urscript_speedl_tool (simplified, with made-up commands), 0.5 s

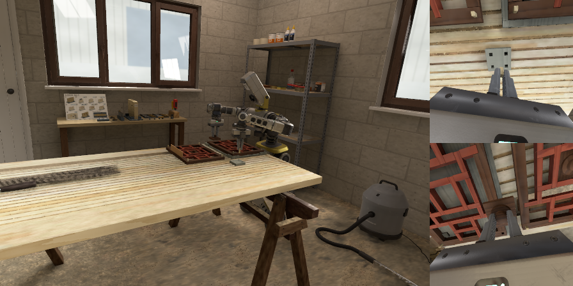R 25 449 1948, -1 100 0, -86 -1 -51, 24. L 185 456 1649, 0 100 0, 97 0 25, 7. Base. Camera 1312, 1 25 97, 100 -6 0

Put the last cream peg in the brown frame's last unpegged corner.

right: speedl(in_tool([0.073, -0.198, 0.041, 0.00, 0.01, 0.00]), a=5)
right: rq_move(255)
left: speedl(in_tool([0.086, -0.126, -0.016, -0.01, 0.01, 1.23]), a=5)
left: rq_move(255)
set_base([0.000, 0.000, 0.000])
